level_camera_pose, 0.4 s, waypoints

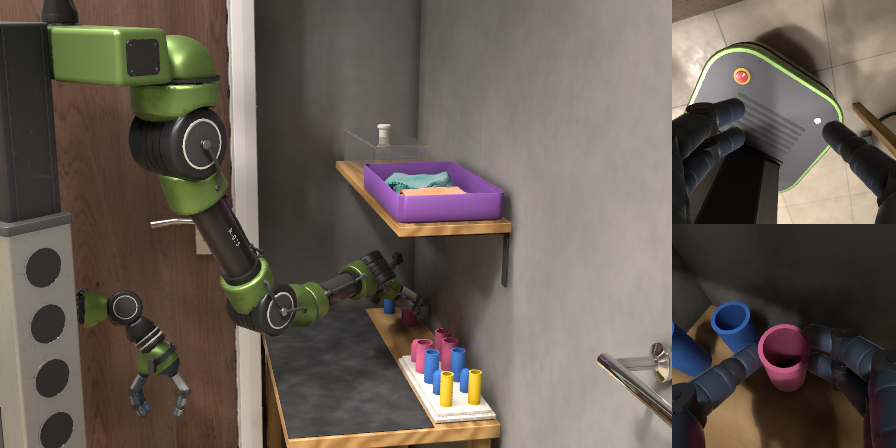R 177 688 1969, 62 59 52, 64 0 -77, 27, tips 0 -22 145, 12 22 146, -12 23 147. L -371 836 1704, 0 100 0, 98 0 -18, 56, tips 0 37 145, 12 -36 147, -12 -36 146. Base. Camera 1480, 0 24 97, 100 0 0
R544672742562559552564500423027t500500500i500500500m500500500 L407709676500600500598500482056t500500500i500500500m500500500 B500500500

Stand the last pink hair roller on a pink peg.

R544668742562559551564499423012t500508498i500493498m500492498 Li500499500
